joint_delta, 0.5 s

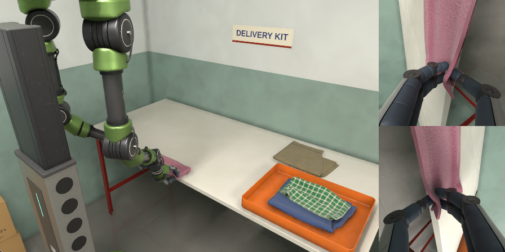R joints -29 -10 68 -13 -43 37, 449 -103 819, 85 0 -53, 53 0 85, 0, tips 0 -20 143, 12 -3 144, -12 -3 144. L joints -29 -9 68 -13 -43 37, 453 100 820, 85 0 -53, -53 0 -85, 1, tips 0 21 143, 12 3 143, -12 4 144. Torso joints 843. Base. Camera -444 -1011 1704, 67 60 -43, 66 -75 -2

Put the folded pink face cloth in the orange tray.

R513494546531447461499t500520491i500486491m500484490 L514489549533452460499t500480492i500515492m500516490 B500500500
